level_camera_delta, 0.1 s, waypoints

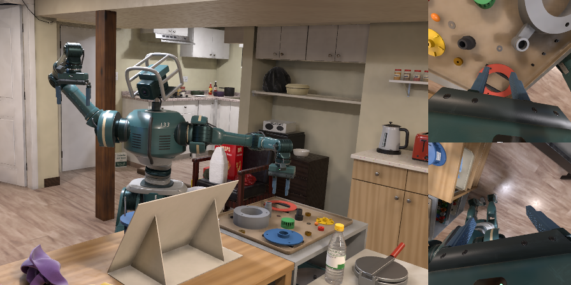R -571 185 1774, 0 100 0, -100 0 6, 110. L 324 547 1846, 0 100 -1, -93 0 36, 44. Base. Camera 652, 1 18 98, 100 -5 0

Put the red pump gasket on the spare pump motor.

R500501500 L543515529500501499500 B500499500
